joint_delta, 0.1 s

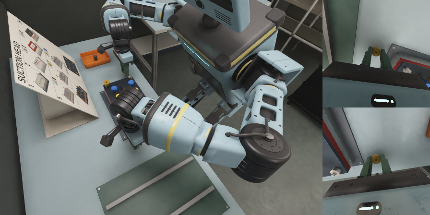R joints 127 46 -84 123 -83 96 -105, 430 -181 33, 0 0 -100, 3 -100 0, 25. L joints 137 36 -99 95 101 -88 63, 547 177 38, 0 1 -100, 9 -100 -1, 23. Torso joints 304. Base. Camera 627 440 589, -34 -50 -79, -86 50 6

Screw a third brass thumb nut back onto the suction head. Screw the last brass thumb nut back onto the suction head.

R528490529481544534379494 L541492497484537480682495 B500500500
